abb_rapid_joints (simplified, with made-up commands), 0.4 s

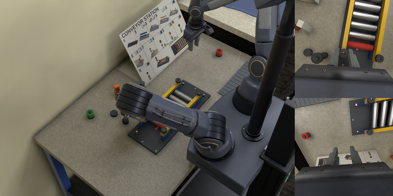R joints 14 24 21 108 -35 57 -150, 430 -222 217, 0 0 -100, 5 100 0, 34. L joints 31 37 25 115 -18 30 -80, 417 173 115, 6 -43 -90, -99 -11 -1, 24. Torso joints 581. Base. Camera -293 905 1447, 43 -47 -77, -76 -65 -3
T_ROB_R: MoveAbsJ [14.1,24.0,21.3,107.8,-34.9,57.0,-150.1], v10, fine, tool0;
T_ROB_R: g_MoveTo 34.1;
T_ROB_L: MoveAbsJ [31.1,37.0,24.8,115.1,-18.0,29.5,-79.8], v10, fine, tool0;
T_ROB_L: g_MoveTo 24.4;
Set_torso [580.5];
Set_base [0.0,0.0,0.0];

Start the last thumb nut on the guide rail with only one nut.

T_ROB_L: MoveAbsJ [30.5,39.6,23.3,114.8,-19.2,27.2,-79.5], v50, fine, tool0;
T_ROB_L: g_MoveTo 0.0;
Set_base [-0.1,0.1,0.0];
